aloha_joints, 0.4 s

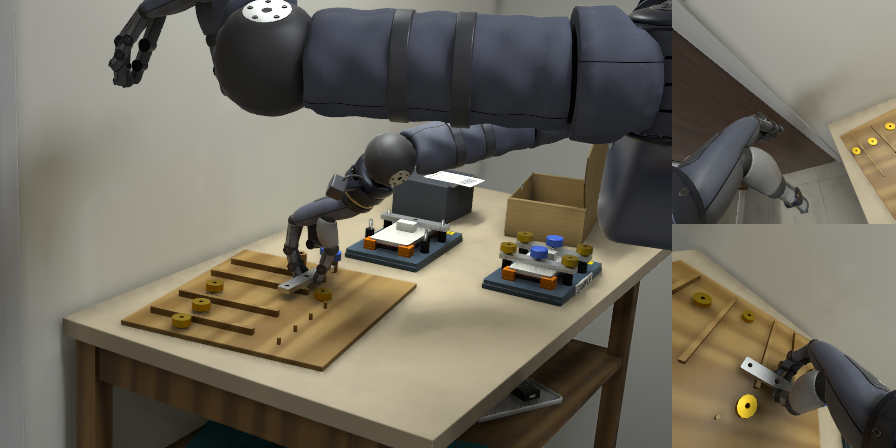R joints 36 57 -60 98 23 -57 69, 554 -341 30, 4 -1 -100, 96 -27 4, 14, tips 15 32 124, 24 60 126, 6 61 125, -9 41 57, -21 40 52. L joints 86 13 -67 86 49 -97 62, 611 -4 358, 0 0 -100, -100 0 0, 96, tips 15 12 123, 21 -106 124, 4 -106 125, -13 -107 122, -28 -104 102. Torso joints 752. Base. Camera 72 1142 578, 28 -92 -29, -95 -30 6
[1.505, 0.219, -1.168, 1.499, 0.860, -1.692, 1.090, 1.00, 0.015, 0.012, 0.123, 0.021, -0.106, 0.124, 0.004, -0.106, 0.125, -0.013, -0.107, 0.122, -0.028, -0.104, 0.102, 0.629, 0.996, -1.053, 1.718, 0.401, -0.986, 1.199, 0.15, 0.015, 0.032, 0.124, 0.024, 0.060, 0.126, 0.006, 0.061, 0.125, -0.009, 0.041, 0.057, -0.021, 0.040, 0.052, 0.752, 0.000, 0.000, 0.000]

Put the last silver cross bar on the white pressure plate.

[1.505, 0.219, -1.168, 1.500, 0.860, -1.692, 1.090, 1.00, 0.015, 0.012, 0.123, 0.021, -0.106, 0.124, 0.004, -0.106, 0.125, -0.013, -0.107, 0.122, -0.028, -0.104, 0.102, 0.642, 0.953, -1.054, 1.709, 0.386, -1.021, 1.201, 0.01, 0.019, 0.063, 0.111, 0.021, 0.044, 0.119, 0.005, 0.048, 0.119, -0.010, 0.042, 0.057, -0.021, 0.042, 0.051, 0.752, 0.000, 0.000, 0.000]
